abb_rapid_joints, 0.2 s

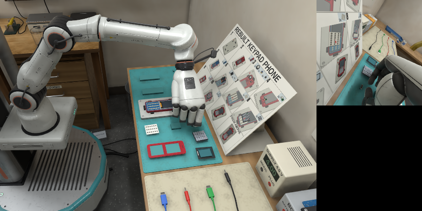R joints 5 31 65 -65 93 56, 722 -190 24, 0 0 -100, 12 -99 0, 0, tips 24 51 153, 26 83 156, 9 61 105, -14 57 93, -30 56 84. Torso joints 213. Base. Camera 564 -819 704, 4 72 -69, 100 -4 2
MoveAbsJ [5.5,30.5,64.7,-64.9,93.5,55.6], vmax, fine, tool0;
g_MoveTo 0.1;
Set_thumb [24.4,50.5,153.5];
Set_index [25.6,82.7,155.6];
Set_middle [9.0,61.3,105.2];
Set_ring [-14.1,56.9,93.2];
Set_little [-30.0,55.6,83.8];
Set_torso [212.6];
Set_base [0.0,0.0,0.0];

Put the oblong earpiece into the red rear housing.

MoveAbsJ [5.2,32.4,62.6,-65.2,93.9,55.6], vmax, fine, tool0;
g_MoveTo 3.9;
Set_thumb [23.9,48.1,154.4];
Set_index [25.5,85.2,156.4];
Set_middle [8.9,61.5,106.1];
Set_ring [-13.7,57.0,94.2];
Set_little [-29.5,55.7,84.3];
